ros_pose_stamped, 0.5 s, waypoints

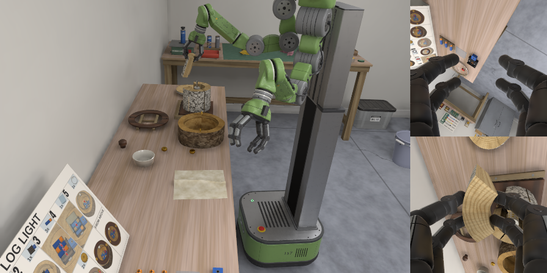R 535 -318 274, 30 -8 -95, -92 23 -31, 28, tips 19 -22 145, 18 22 145, -18 23 146, -18 -22 146. L 407 620 252, 36 46 -81, -87 -14 -47, 51, tips 18 33 147, 18 -33 147, -18 -33 147, -18 33 147. Base. Camera 624 1519 779, -9 -87 -48, -100 8 3
right_pose: {position: {x: 0.5350, y: -0.3177, z: 0.2738}, orientation: {x: -0.608, y: 0.778, z: -0.124, w: 0.096}}
right_gripper: {position: 0.0284}
right_thumb: {thumb_x: 0.0191, thumb_y: -0.0220, thumb_z: 0.1453}
right_index: {index_x: 0.0184, index_y: 0.0224, index_z: 0.1453}
right_middle: {middle_x: -0.0184, middle_y: 0.0229, middle_z: 0.1455}
right_ring: {ring_x: -0.0184, ring_y: -0.0219, ring_z: 0.1455}
left_pose: {position: {x: 0.4071, y: 0.6198, z: 0.2516}, orientation: {x: -0.756, y: 0.576, z: -0.003, w: 0.309}}
left_gripper: {position: 0.0506}
left_thumb: {thumb_x: 0.0184, thumb_y: 0.0332, thumb_z: 0.1466}
left_index: {index_x: 0.0184, index_y: -0.0334, index_z: 0.1467}
left_middle: {middle_x: -0.0184, middle_y: -0.0334, middle_z: 0.1467}
left_ring: {ring_x: -0.0184, ring_y: 0.0334, ring_z: 0.1467}
base: {forward: 0.0000, left: 0.0000, turn_left: 0.000}

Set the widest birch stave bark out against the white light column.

right_pose: {position: {x: 0.5535, y: -0.2259, z: 0.2687}, orientation: {x: -0.460, y: 0.888, z: 0.002, w: 0.000}}
right_gripper: {position: 0.0137}
right_thumb: {thumb_x: 0.0184, thumb_y: 0.0050, thumb_z: 0.1323}
right_index: {index_x: 0.0194, index_y: -0.0166, index_z: 0.1243}
right_middle: {middle_x: -0.0179, middle_y: -0.0172, middle_z: 0.1237}
right_ring: {ring_x: -0.0174, ring_y: 0.0181, ring_z: 0.1235}
left_pose: {position: {x: 0.4059, y: 0.6202, z: 0.2518}, orientation: {x: -0.756, y: 0.576, z: -0.003, w: 0.309}}
left_gripper: {position: 0.0510}
left_thumb: {thumb_x: 0.0184, thumb_y: 0.0331, thumb_z: 0.1466}
left_index: {index_x: 0.0184, index_y: -0.0334, index_z: 0.1469}
left_middle: {middle_x: -0.0184, middle_y: -0.0334, middle_z: 0.1469}
left_ring: {ring_x: -0.0184, ring_y: 0.0334, ring_z: 0.1469}
